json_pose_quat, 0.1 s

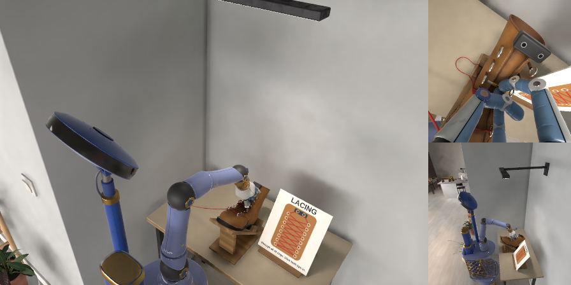R 531 -33 1021, 43 0 -90, 0 -100 0, 13, tips 0 27 99, 8 3 133, -8 3 133. Base. Camera -517 -618 2174, 65 50 -57, 62 -79 2
{"arm": {"position": [0.531, -0.033, 1.021], "rotation": [0.000, -0.975, 0.002, -0.222], "gripper": 0.013, "thumb": [0.000, 0.027, 0.099], "index": [0.008, 0.003, 0.133], "middle": [-0.008, 0.003, 0.133]}, "base": [0.000, 0.000, 0.000]}

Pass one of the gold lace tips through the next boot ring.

{"arm": {"position": [0.530, -0.031, 1.022], "gripper": 0.000, "index": [0.003, 0.002, 0.130], "middle": [-0.002, 0.002, 0.130]}}
